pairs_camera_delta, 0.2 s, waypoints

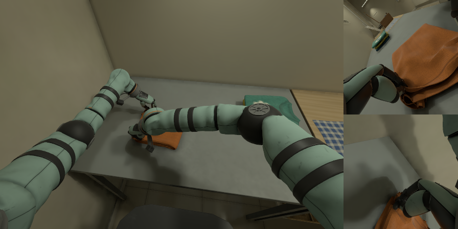R -136 100 653, 6 51 86, -95 -24 20, 0, tips 11 45 99, 17 33 99, 4 50 107. L -110 -20 749, 1 62 78, -100 -2 3, 0, tips 13 -45 99, 18 -46 104, 4 -44 104. Base. Head 8 46. Camera 595, -1 -62 -78

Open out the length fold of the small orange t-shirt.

R: position x=+0 y=-4 z=-6 thumb thumb_x=+7 thumb_y=+21 thumb_z=-14 index index_x=-1 index_y=-9 index_z=-6 middle middle_x=+0 middle_y=-17 middle_z=-9 | L: position x=+0 y=-5 z=-6 thumb thumb_x=+4 thumb_y=-20 thumb_z=-13 index index_x=-2 index_y=+21 index_z=-12 middle middle_x=+0 middle_y=+8 middle_z=-5 | base forward=+0 left=+0 turn_left=+0.0 | head pan=-0.1 tilt=+0.0
